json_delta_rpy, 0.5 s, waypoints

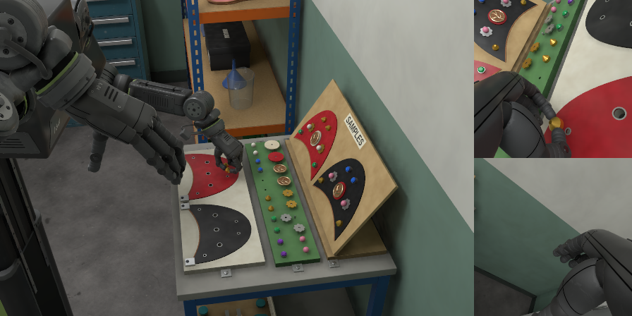R 364 -389 546, 0 0 -100, 100 0 0, 81, tips 13 -10 103, 18 89 104, 3 90 105, -11 90 102, -24 88 86. L 416 264 19, 0 0 -100, -87 50 0, 5, tips 15 -25 91, 15 -49 91, 5 -36 59, -8 -35 53, -18 -33 47. Base. Camera 517 -871 923, -6 80 -60, 100 5 -2

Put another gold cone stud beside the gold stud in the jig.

{"right": {"position": {"x": 0.6, "y": -0.2, "z": -0.2}}, "left": {"position": {"x": -1.6, "y": 0.6, "z": -5.8}, "rotation": {"roll": 0.0, "pitch": 0.1, "yaw": 0.4}, "grip": 0.03, "thumb": {"thumb_x": -1.0, "thumb_y": -2.0, "thumb_z": -1.0}, "index": {"index_x": 0.0, "index_y": 1.8, "index_z": -0.8}, "middle": {"middle_x": -0.1, "middle_y": 0.0, "middle_z": 0.3}, "ring": {"ring_x": 0.0, "ring_y": 0.4, "ring_z": 0.4}, "little": {"little_x": 0.2, "little_y": 0.0, "little_z": -0.1}}, "base": {"forward": 0.0, "left": 0.1, "turn_left": 0.0}}
